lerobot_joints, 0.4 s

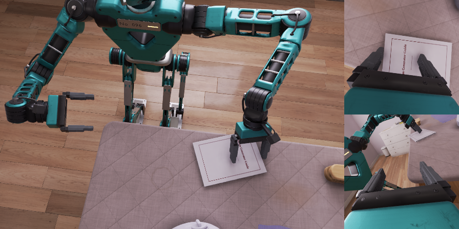R joints 46 34 -20 95 -58 88 -43, 435 -107 958, -21 95 -23, 97 17 -16, 94. L joints -27 108 29 109 -98 59 50, 498 419 903, 55 10 -83, 27 -96 6, 94. Torso joints 39. Camera 743 189 1717, -40 -4 -91, -12 99 1
{"right_j1.pos": 46.0, "right_j2.pos": 34.1, "right_j3.pos": -20.1, "right_j4.pos": 94.5, "right_j5.pos": -58.2, "right_j6.pos": 88.4, "right_j7.pos": -43.1, "right_grip.pos": 100, "left_j1.pos": -26.7, "left_j2.pos": 108.0, "left_j3.pos": 28.8, "left_j4.pos": 108.6, "left_j5.pos": -97.5, "left_j6.pos": 59.4, "left_j7.pos": 50.3, "left_grip.pos": 100, "t1.pos": 39.3}

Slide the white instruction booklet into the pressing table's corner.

{"right_j1.pos": 46.3, "right_j2.pos": 34.1, "right_j3.pos": -20.1, "right_j4.pos": 94.4, "right_j5.pos": -58.1, "right_j6.pos": 88.5, "right_j7.pos": -42.9, "right_grip.pos": 100, "left_j1.pos": -32.3, "left_j2.pos": 115.1, "left_j3.pos": 32.9, "left_j4.pos": 111.0, "left_j5.pos": -94.9, "left_j6.pos": 54.3, "left_j7.pos": 50.7, "left_grip.pos": 100, "t1.pos": 37.2}
